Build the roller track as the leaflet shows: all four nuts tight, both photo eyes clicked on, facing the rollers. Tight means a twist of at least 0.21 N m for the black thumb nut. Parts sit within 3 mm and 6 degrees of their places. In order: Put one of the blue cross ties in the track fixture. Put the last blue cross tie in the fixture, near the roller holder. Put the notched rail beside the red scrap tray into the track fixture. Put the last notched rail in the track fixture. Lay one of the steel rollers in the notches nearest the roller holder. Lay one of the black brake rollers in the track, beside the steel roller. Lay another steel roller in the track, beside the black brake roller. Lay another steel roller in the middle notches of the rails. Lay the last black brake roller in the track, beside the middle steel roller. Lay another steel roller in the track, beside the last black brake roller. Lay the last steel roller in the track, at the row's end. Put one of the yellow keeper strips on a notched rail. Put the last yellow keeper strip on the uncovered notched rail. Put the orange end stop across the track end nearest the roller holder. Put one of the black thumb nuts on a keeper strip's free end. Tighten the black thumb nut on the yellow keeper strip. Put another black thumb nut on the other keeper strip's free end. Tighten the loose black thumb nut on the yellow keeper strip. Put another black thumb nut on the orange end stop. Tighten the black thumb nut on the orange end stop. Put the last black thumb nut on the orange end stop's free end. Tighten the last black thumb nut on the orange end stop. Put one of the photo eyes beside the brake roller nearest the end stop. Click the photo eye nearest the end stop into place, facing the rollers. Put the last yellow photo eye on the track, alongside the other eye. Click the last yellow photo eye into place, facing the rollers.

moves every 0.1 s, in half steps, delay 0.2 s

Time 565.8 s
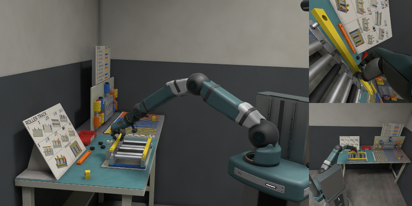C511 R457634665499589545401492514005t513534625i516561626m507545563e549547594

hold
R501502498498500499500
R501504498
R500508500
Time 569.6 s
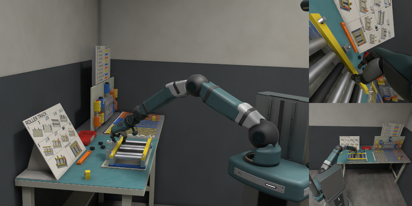C511 R457636665499589546401492514018t519523625i515567625m506544573e549548594

R500474500t498501500
hold
hold
hold
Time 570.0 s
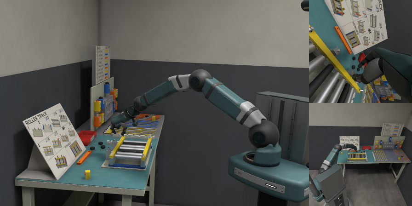C511 R457625665499589546401492513014t516526625i515567625m506543574e551543592

B500500501
B497500505
B493500511
B489500517
B485500522
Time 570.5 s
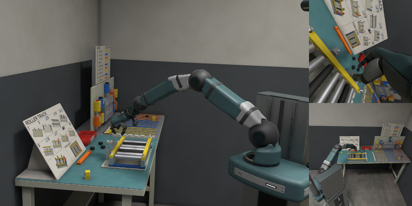C511 R457625664499589546401492513014t515526625i515567625m506543574e551543592

R498500499 B481500529
B476500535
B472499540
B469499546
